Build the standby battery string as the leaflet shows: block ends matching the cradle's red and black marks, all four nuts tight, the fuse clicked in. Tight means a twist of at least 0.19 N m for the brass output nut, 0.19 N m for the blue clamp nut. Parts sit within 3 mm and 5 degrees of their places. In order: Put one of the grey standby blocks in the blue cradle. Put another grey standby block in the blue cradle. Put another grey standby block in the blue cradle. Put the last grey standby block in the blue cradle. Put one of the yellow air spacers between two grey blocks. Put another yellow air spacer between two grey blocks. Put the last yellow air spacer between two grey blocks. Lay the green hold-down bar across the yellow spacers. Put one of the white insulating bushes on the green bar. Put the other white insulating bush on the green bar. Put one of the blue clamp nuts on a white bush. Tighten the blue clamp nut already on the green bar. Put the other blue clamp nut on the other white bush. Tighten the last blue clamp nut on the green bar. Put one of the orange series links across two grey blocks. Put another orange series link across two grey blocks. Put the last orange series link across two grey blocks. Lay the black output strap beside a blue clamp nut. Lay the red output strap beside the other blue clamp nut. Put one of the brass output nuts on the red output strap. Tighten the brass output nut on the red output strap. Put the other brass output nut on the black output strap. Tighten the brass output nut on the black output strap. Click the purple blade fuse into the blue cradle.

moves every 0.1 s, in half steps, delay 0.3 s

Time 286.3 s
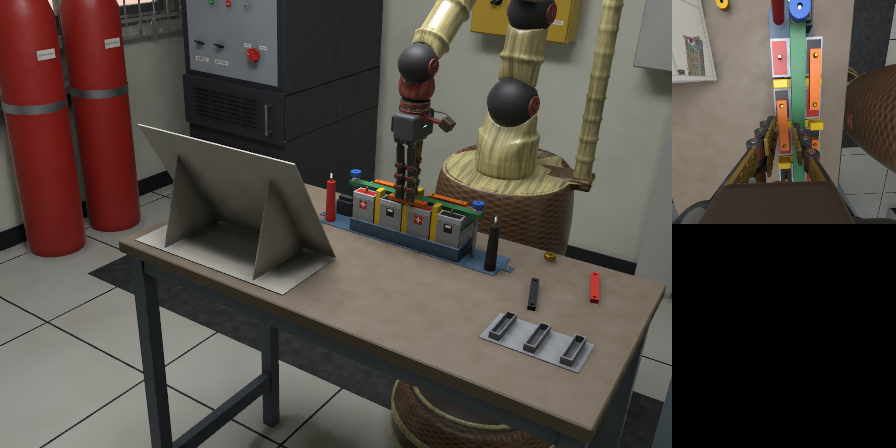C525 R544645606501600501555499583024e606513673

R589484430502418499500
R589494430501408498500
R586496433499404498500
R585496438499406498500
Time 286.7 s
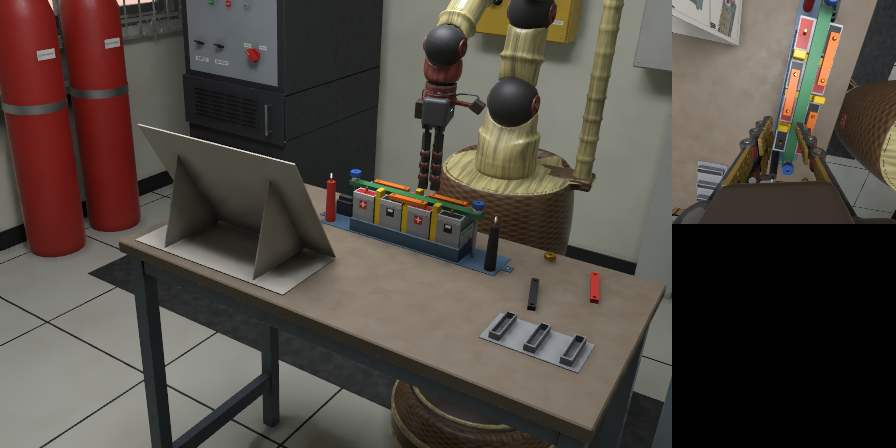C525 R559636594499600500519500598036e610512674

R586500435499406498500
R587508433499406498500
R589524430499412498500
R589540432499422496500
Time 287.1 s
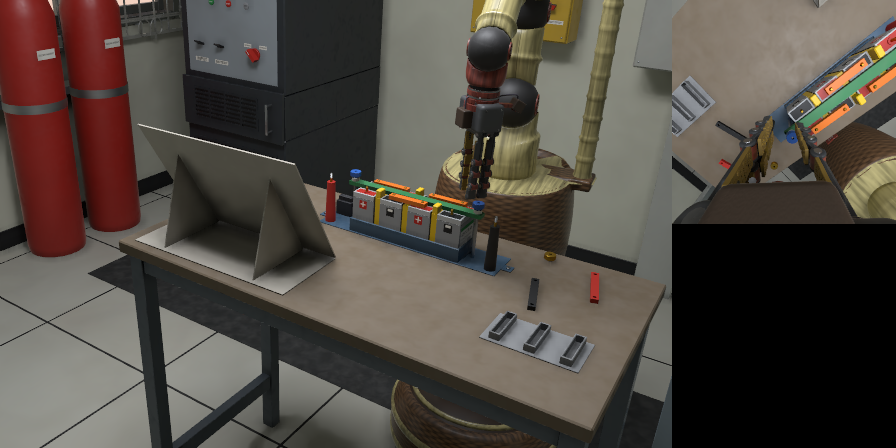C525 R577635580499600501451499587036e612512668

R583560438499442496500
R570578446499462498500
R554596461499482498500
R536604474498494499500
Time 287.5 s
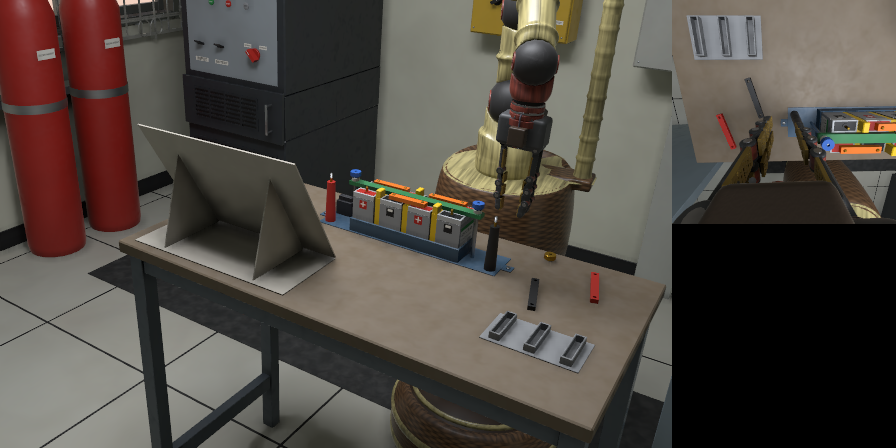C525 R596641565499600500409499543036e614516655

R520594488
R509576495
R502552499
R501532502
